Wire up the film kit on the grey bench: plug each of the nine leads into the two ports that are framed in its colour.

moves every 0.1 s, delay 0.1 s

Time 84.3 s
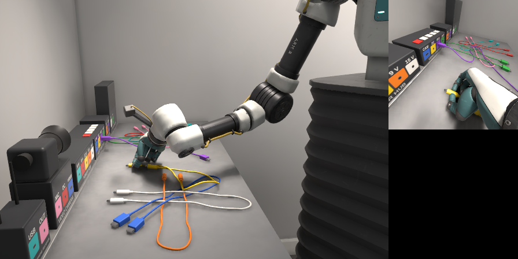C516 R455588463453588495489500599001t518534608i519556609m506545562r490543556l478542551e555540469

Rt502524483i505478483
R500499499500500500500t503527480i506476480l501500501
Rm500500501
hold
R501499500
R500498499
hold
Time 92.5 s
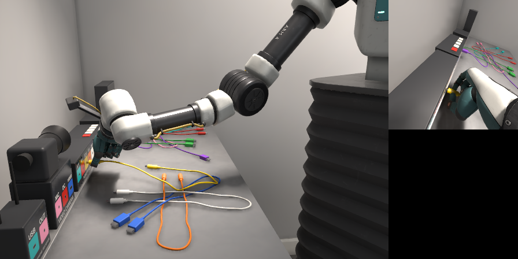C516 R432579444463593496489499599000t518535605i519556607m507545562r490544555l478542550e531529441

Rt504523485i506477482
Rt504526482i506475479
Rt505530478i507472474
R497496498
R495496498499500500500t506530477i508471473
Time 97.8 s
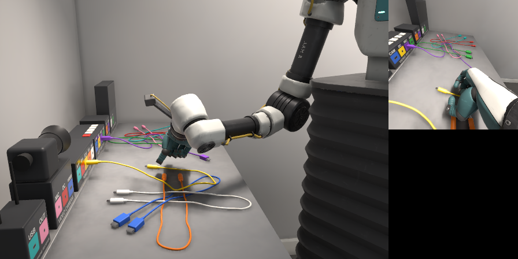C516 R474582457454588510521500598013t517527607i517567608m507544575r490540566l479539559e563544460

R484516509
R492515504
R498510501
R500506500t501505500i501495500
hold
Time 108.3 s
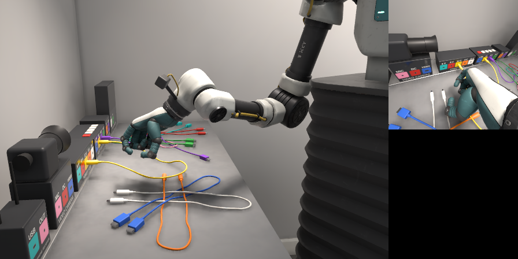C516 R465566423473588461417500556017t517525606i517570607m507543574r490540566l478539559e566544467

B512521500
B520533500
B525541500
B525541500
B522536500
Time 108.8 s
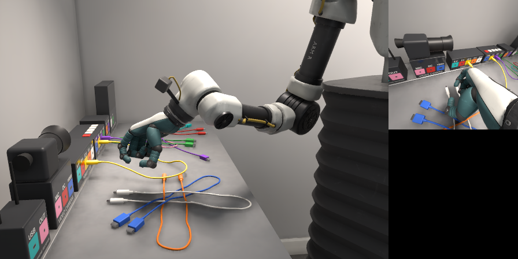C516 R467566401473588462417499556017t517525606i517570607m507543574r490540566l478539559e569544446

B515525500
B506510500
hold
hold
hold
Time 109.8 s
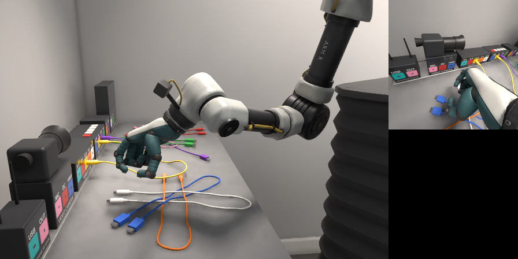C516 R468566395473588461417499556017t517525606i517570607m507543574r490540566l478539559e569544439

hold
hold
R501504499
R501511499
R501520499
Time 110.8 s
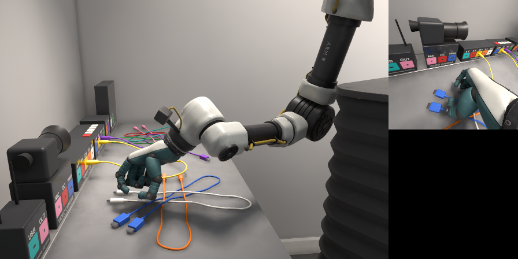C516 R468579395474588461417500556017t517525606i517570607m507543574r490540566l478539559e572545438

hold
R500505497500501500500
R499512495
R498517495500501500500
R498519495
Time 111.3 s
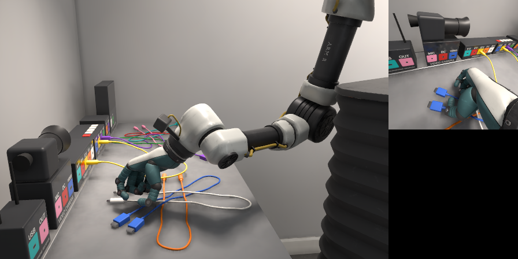C516 R467585394473588462418500557017t517525606i517570607m507543574r490540566l478539559e572545435

R497515493500501500500
R495508491
R493503490
R493502488
R494502490t500499501
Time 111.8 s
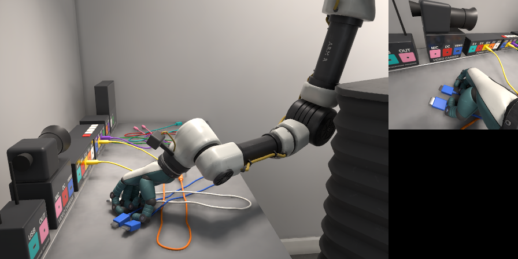C516 R464588389473588462418500558017t517525606i517570607m507543574r490540566l478539559e570545429

R496502493t500504501i500495500
hold
Ri500495500
Ri500495500
Rt500501500i500495500
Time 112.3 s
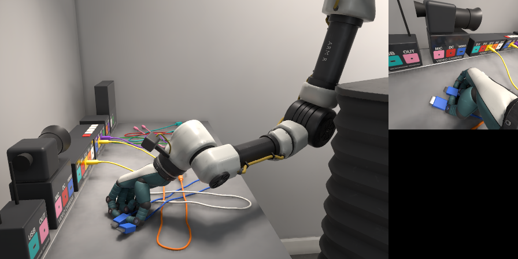C516 R463588388473588461418500557010t517529606i518564608m507543574r490540566l478539559e569545428

Rt500502500i500495500
Ri500499500
Rt500503499i501496498m500500499r500500499
Rt501509497i502491495m500500497r500500497l501500497
Rt501512495i502487493
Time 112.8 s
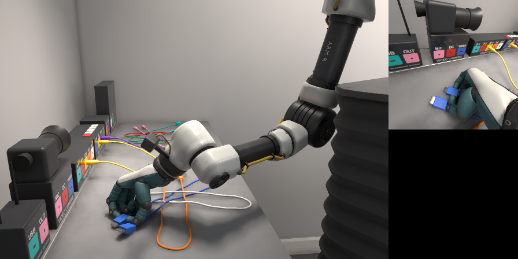C516 R463589388473588461418500558007t518531606i518562608m507543573r490540565l479539559e569545427

Ri502487493m500500497r500500497
Rt501513494i503485493m500500497r500500497l501500498
Ri503485492m500500497l501500498
Rm500500497r500500497l500500498
Rm500500497r500500497l500500498
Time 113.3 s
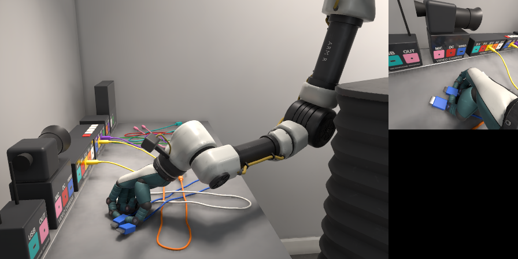C516 R463589388473588461418500558006t518531606i518562608m507543568r490540561l479539555e569545427

R501499500
R501496500t501513493m500500497r500501498l500501498
R501490500
R501483499
R501479499t501514493i503484492m500501498r499501499l500501499
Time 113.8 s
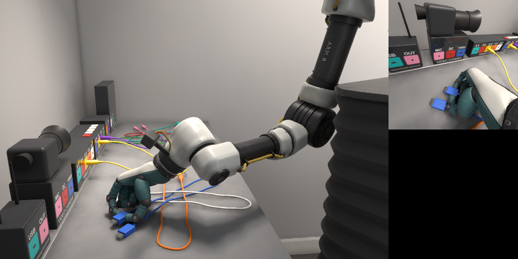C516 R463585388473588462418500558006t518531606i518562608m507543565r491541558l479540552e569545428

R500478500
R500483500
R500489499m500501499r500501499l500501499
hold
R501497499
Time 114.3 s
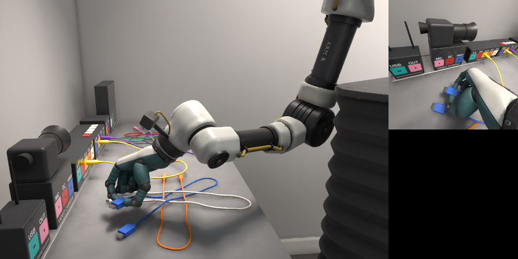C516 R463578388473588462418500558007t518531607i518561609m507545563r490542556l478542551e568545428

hold
hold
hold
R498491503500504500500
R493482506500509500500
R485474512501518501500
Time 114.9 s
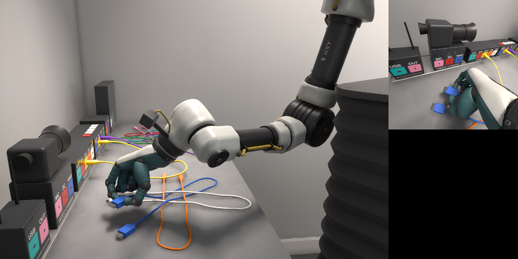C516 R462576389471588463421500561007t518531607i518561609m507545562r490542556l478542551e566545428

R478473519501526501500
R471479525501534501500
R468489527502539501500
R472499525502536501500
R480507520502529500500
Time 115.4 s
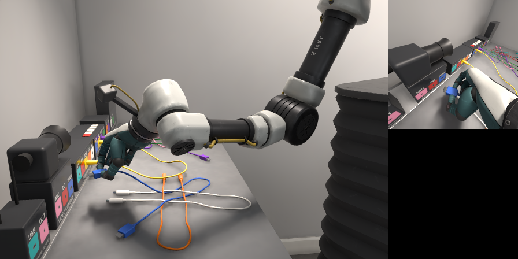C516 R448567401455588485465498594007t518531607i518561609m507545562r490542556l478542551e549539416

R492517514502518500500
R501524507501508500500
R505523502
R504516500
R503508500
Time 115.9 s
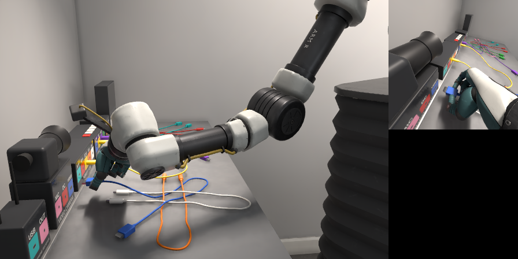C516 R444578407453588497487496599007t518531607i518561609m507545562r490542556l478542551e545536413

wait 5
R501497500
hold
R501497500
hold
hold
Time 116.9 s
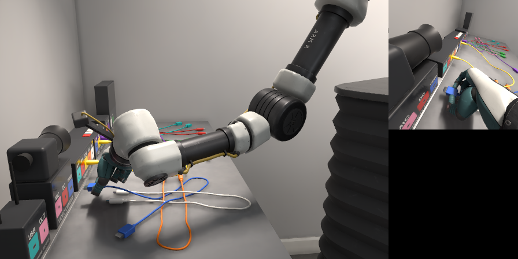C516 R445579407453588497487496599007t518531607i518561609m507545562r490542556l478542551e545536413

R495498499500501499500
R489497498500501498500
R488497498500501498500
R491498499
R493498499
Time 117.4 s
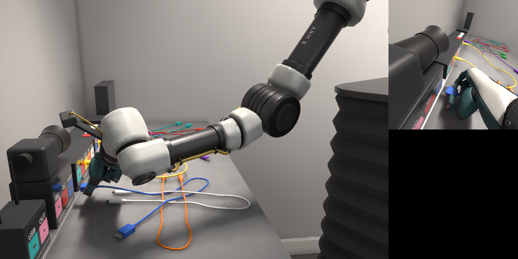C516 R440579406456590498488497599007t518531607i518561609m507545562r490542556l478542551e540533410

R495498499
R495497499
R494498499
R496498499
hold
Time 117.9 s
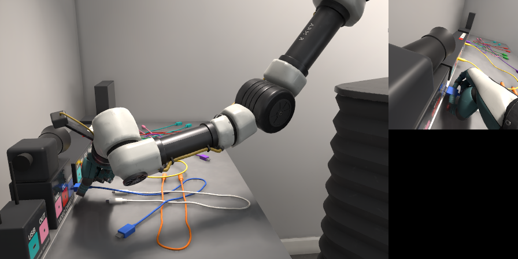C516 R437579406456590498489497599007t517531607i518561609m507545562r490542556l478542551e537530408

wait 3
Rt502518491i504481488m500500501r500501500
R499498499500499500500t504527482i506473479l500500501
R497498498t505532477i508470473
R496497497500500500500t505533476
R495496497t506533475i508468472l501500500
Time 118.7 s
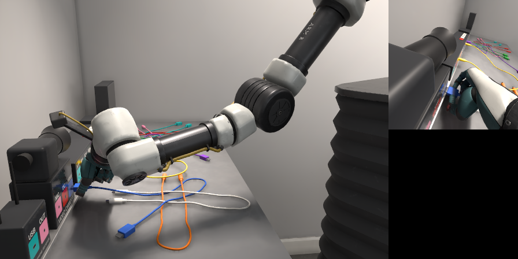C516 R436579406456590498488497599007t516532607i518562609m507545563r490543556l478542552e536530407

R495496497t506532476m500500499
R494496497500500500500t507529478i509465470
R494496497
hold
Rt508527480i509464469l500500499
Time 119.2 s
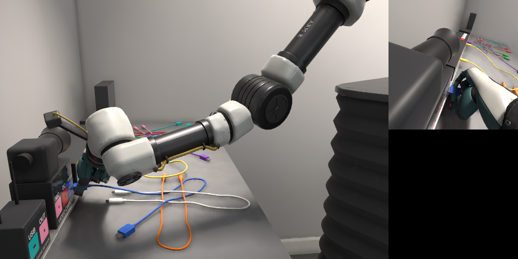C516 R435579405456590498489496599005t514536605i517566609m507545562r490543556l478542551e534528406

hold
hold
hold
hold
Rt509527481i509464470
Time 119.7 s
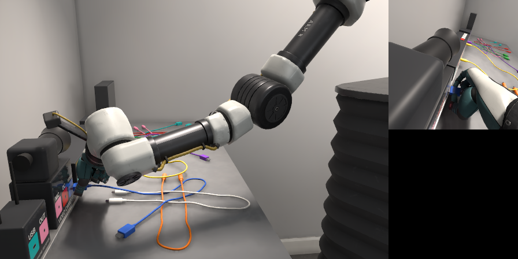C516 R435579405456590498489497599005t514536605i518566609m507545562r490543556l478542551e534528406

hold
R498497499
R500497500
R502497500t506517491i505476487
Rt500502499i500497499
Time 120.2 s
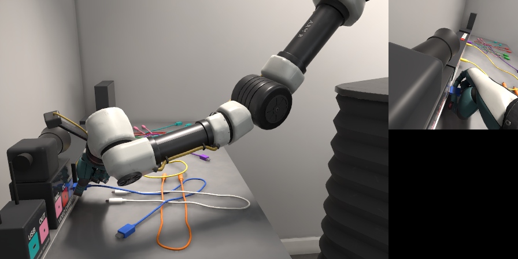C516 R435579405456590498488497599005t516535605i517565609m507545562r490543556l478542551e535529406

R503498500500501500500t498500499i500501500
R508499501
R513499501
R516499502
R513499502500501500500t505509497i502487494m500498511r500498509l501497508
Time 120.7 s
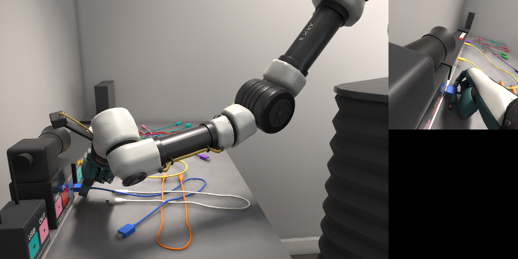C516 R439579406456590498489497599007t514534605i517567609m507545562r490543556l478542551e539532409

R507499501t506521489i505476485m500499508r500498506l501498506
Rt507525484i506473481m500500503r500499502l500499503
Rt505521486i505480486m500500497l500501498
Rt504519488i504482488m500500497
Rt504522485i505479486m500500497r500500497l501501498
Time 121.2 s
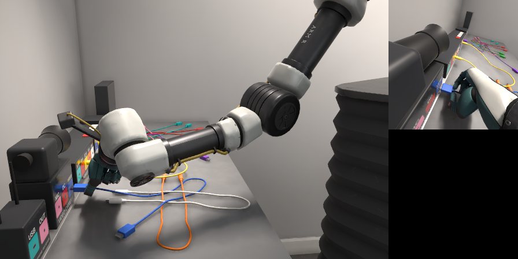C516 R441579406456590499490497599000t517537605i518561607m507544567r490541560l479540554e540533409

Rt504524482i505477483m500500497l500501498
Rt505527479i506474480m500500497r500501497l500501498
Rt505527477i507473478m500501498l500501498
R498498501m500501498
R496497501r499501499
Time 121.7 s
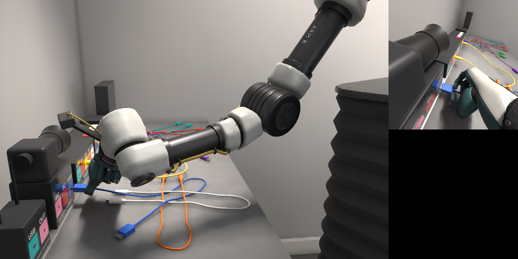C516 R441579406456590499490497599000t517538605i518562608m507545563r490542557l478542551e540533409

R494497500
R492496500
R490496499
R488496499500501501500
R487496499
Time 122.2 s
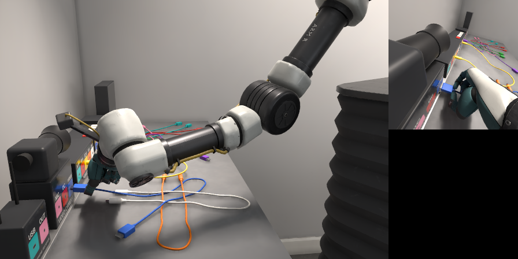C516 R441580406457590500491496600000t517540605i518561606m507545563r490543556l478542551e539531407

Rt506528476i507471478
Rt505524482i505477485
hold
Rt506524481i506476484
R487497497t506524479i506474482
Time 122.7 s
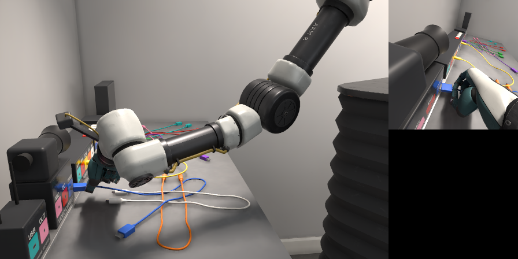C516 R441579406456590500492496600000t517546603i519556604m507545563r490543556l478542551e538531407

R486497495
R484498494498498501500i506474481
R483498494
R482497494
hold
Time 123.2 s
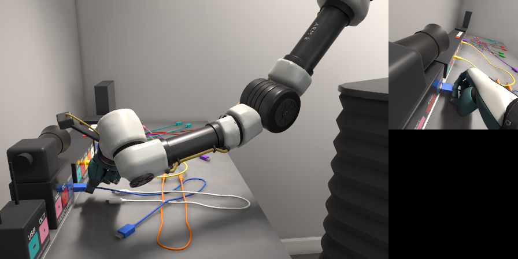C516 R441580406456590499491497600000t517546603i519557604m507545563r490543556l478542551e538531407

hold
R485497495499498500500
R488497495
R491497495
R492498494
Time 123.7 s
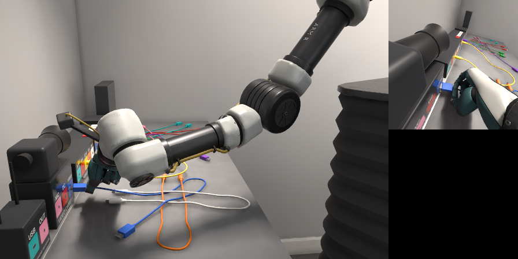C516 R441580406456590499491497600000t517547603i519557604m507545563r490543556l478542551e539532408

R493498493
hold
R492497493t507523478
Ri507472480
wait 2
R494498493
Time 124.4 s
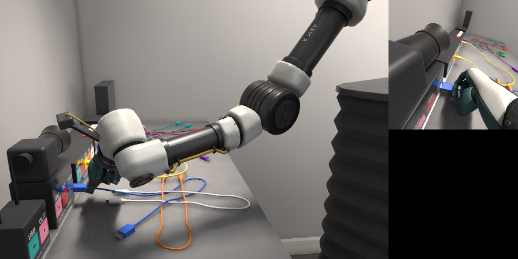C516 R441580405456590498491497600000t517547603i519557605m507545563r490543556l478542551e539532408

R496498493
R497498493t507523477
R498498495
R498498496t507524477i507472479
hold
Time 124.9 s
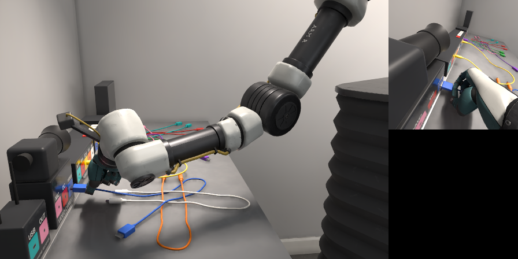C516 R441580404456590498490498599000t517547604i519557605m507545563r490543556l478542551e540532408

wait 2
R500499499500500500500t507524476i507471478
hold
Rt507523476i507472478
hold
Ri507473478
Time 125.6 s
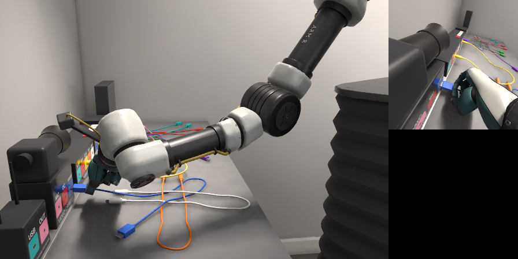C516 R441580404456590498490498600000t517547604i519557605m507545562r490543556l478542551e540533408

Rt506522476i507474479m500501499r500501499l500500499
R499499499t505518480i506477483m500501498r500501498l500501498
R497499498t504515484i505480486m500501497r500501498
R496499497500500500500t503511488i504484490r500501498l500501498
R494498496t503508492i503489494m500501498r500501498
R493498496t502504495i502493497m500501498r500501498l500501498
R491497495500500501500t501499498i501498500r500501498
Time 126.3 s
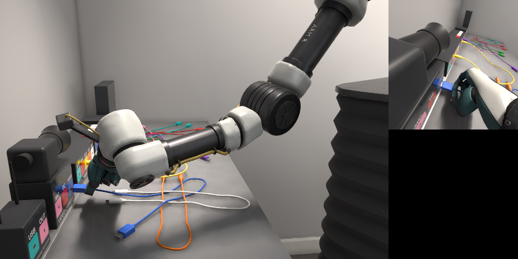C516 R441580404456590499491497600000t517545603i519555604m507546559r490544554l478543549e539532407

R490497495t500495501i500503503l500501499
R488496494499500501500t500495502m500499503r500500502l501499502
Rt501505497i501495499m500498506r500499505l501497505
R488496496t504519487i504483490m500498507
Rt506528476i507474480m500499504
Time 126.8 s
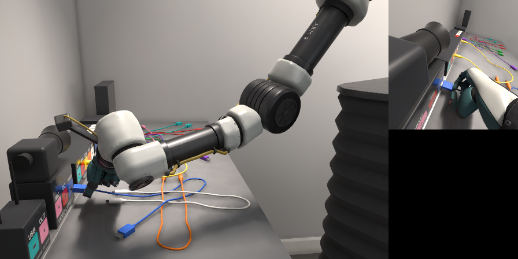C516 R441580404456590499493497600000t518543603i520556604m507545563r490543556l478542551e538531406

Rt506526478i506475481m500501500l501500500
Ri506475482r500500499
Rt506526478m500501498l500501499
hold
Ri507474480r499501499
